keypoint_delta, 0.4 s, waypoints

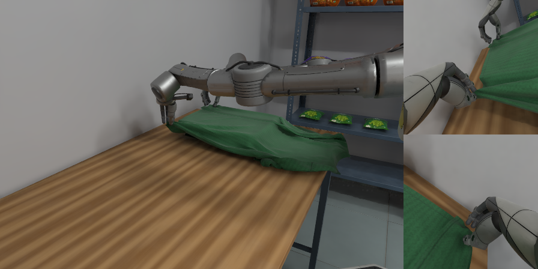R 40 390 1428, -9 99 6, -85 -11 52, 27, tips 15 27 134, 24 70 136, 6 70 136, -11 71 132. L -125 398 1177, -2 97 22, 11 22 -97, 0, tips 18 -46 133, 25 -62 135, 6 -62 135, -11 -57 131. Base. Camera 475, 0 36 93, 100 0 0

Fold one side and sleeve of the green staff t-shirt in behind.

R499496501507501496494500504t500497500i500505500m500505500r500505500 L500500500501501496500499505t501487495i498510496m500506497r500500500 B500500500
